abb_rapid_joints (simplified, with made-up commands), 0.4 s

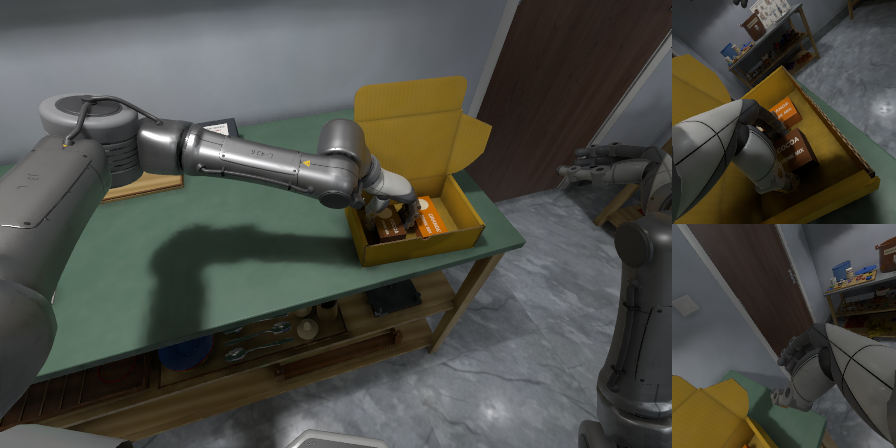R joints 15 22 9 140 18 -87 85, 592 -332 225, 65 59 -48, 67 -74 -1, 37, tips 14 24 134, 25 77 135, 6 78 136, -11 78 131. L joints 74 39 -85 108 64 -41 22, 592 -52 32, 0 1 -100, -34 94 1, 57, tips 12 -12 134, 25 -85 136, 6 -86 136, -11 -86 131. Torso joints 626. Base. Camera 132 9 561, 64 8 -76, 12 -99 0
T_ROB_R: MoveAbsJ [14.7,21.7,8.9,139.8,17.5,-86.8,84.7], v10, fine, tool0;
T_ROB_R: g_MoveTo 37.3;
T_ROB_R: Set_thumb [14.2,24.0,134.2];
T_ROB_R: Set_index [24.8,77.3,135.1];
T_ROB_R: Set_middle [6.3,77.7,135.6];
T_ROB_R: Set_ring [-11.0,78.2,131.1];
T_ROB_L: MoveAbsJ [74.5,38.5,-85.4,107.7,63.6,-41.1,22.3], v10, fine, tool0;
T_ROB_L: g_MoveTo 57.4;
T_ROB_L: Set_thumb [12.2,-11.7,134.0];
T_ROB_L: Set_index [25.5,-84.8,135.6];
T_ROB_L: Set_middle [6.3,-85.7,135.8];
T_ROB_L: Set_ring [-11.3,-86.2,131.2];
Set_torso [625.9];
Set_base [0.0,0.0,0.0];

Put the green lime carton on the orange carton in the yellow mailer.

T_ROB_R: MoveAbsJ [14.8,21.7,8.9,139.9,17.6,-87.0,84.8], v10, fine, tool0;
T_ROB_R: g_MoveTo 37.8;
T_ROB_R: Set_thumb [14.5,23.9,133.8];
T_ROB_R: Set_middle [6.3,77.7,135.7];
T_ROB_R: Set_ring [-11.0,78.7,131.1];
T_ROB_L: MoveAbsJ [81.7,41.8,-82.9,114.2,68.1,-48.3,29.7], v200, fine, tool0;
T_ROB_L: g_MoveTo 77.7;
T_ROB_L: Set_thumb [11.1,-3.8,134.0];
T_ROB_L: Set_index [24.5,-98.4,135.6];
T_ROB_L: Set_middle [6.3,-97.6,135.8];
T_ROB_L: Set_ring [-11.3,-100.4,131.3];
Set_torso [625.0];
Set_base [0.0,0.1,0.0];
